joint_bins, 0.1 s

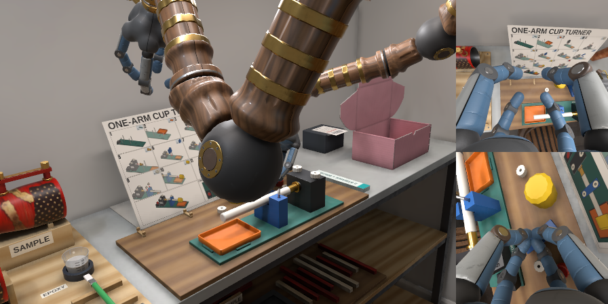R joints 41 46 -90 66 88 -69 89, 640 -74 60, -21 58 -79, 27 -74 -62, 3, tips 0 -12 177, 13 -1 178, 1 10 177, -13 -1 179. L joints 49 22 -51 128 23 -104 153, 678 238 391, 55 -15 -82, 55 -67 50, 53, tips 0 37 179, 36 0 179, 0 -36 179, -37 0 179. Torso joints 564. Base. Camera -144 686 515, 74 -59 -32, -63 -77 -5

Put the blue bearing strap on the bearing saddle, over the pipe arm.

129 128 128 128 128 128 128 0 128 128 128 128 128 128 128 128 128 128 128 128 128 128 128 128 128 128 128 70 128 128 128 128 128 128 128 128 128 128 128 128 128 128 128 128
